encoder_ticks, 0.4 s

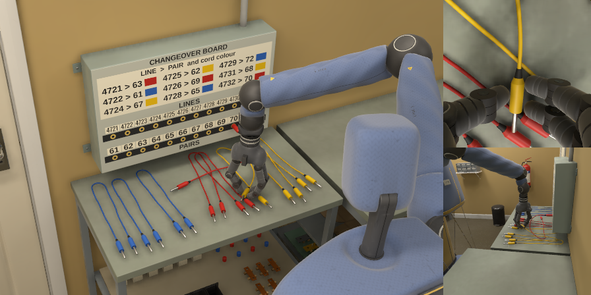R joints 113 33 -126 100 -64 18 -66, 782 -206 23, -6 4 -100, -76 -65 2, 16, tips 0 -20 177, 15 17 177, -15 19 178. Torso joints 597. Base. Camera -484 616 1312, 69 -40 -60, -48 -88 3
3329,2420,616,3182,1324,2258,1295,16,0,-20,177,15,17,177,-15,19,178,597,0,0,2048

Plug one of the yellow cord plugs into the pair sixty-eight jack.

3325,2420,615,3179,1328,2258,1292,0,0,-15,177,15,16,178,-15,14,178,596,0,0,2048
